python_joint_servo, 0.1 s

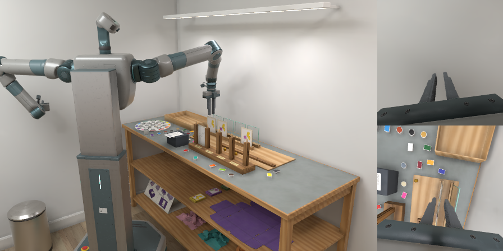R joints -66 129 26 82 -63 50 -33, 610 -535 176, 0 0 -100, 71 -70 0, 26. L joints 16 98 -92 129 121 96 146, 361 652 294, 87 50 4, 50 -87 -1, 22. Torso joints 839. Base. Camera -1623 -721 774, 94 15 -30, 15 -99 -2
right.servo_j([-1.153, 2.253, 0.453, 1.428, -1.100, 0.872, -0.579])
right.gripper.move(0.026)
left.servo_j([0.272, 1.717, -1.602, 2.254, 2.107, 1.678, 2.554])
left.gripper.move(0.022)
torso.move(0.839)
base.move(0.000, 0.000, 0.000)

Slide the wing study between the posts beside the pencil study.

right.servo_j([-1.159, 2.255, 0.450, 1.428, -1.099, 0.864, -0.577])
